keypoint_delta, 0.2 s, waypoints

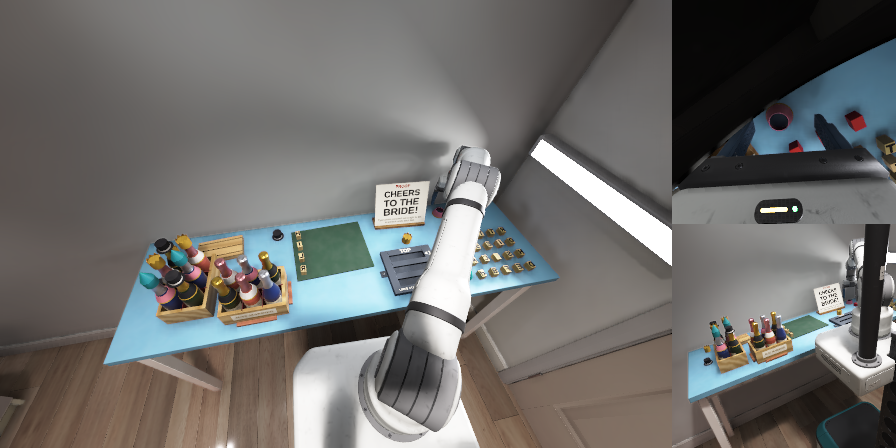R 454 709 737, 0 100 0, 96 0 -28, 86. Base. Head -8 49. Camera 765, 0 75 66, 100 0 0

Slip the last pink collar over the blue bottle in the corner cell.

R490515493528500492472500509 B500500500
